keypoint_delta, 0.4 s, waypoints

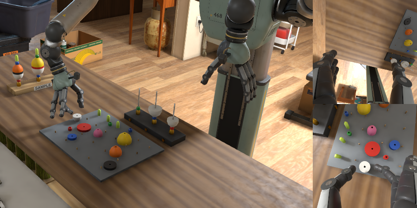R -254 774 1400, 43 87 -24, -50 1 -87, 43, tips 0 -31 145, 23 98 133, 0 30 146, -23 102 129. L 248 498 1085, 0 100 0, -82 0 57, 126, tips 0 76 145, 23 -74 147, 0 -74 147, -23 -74 147. Base. Camera 844, 4 46 88, 100 -8 0

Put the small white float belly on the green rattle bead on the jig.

R502534500502500504498500496t500500500i500504496m500500500r500500500 B500500500
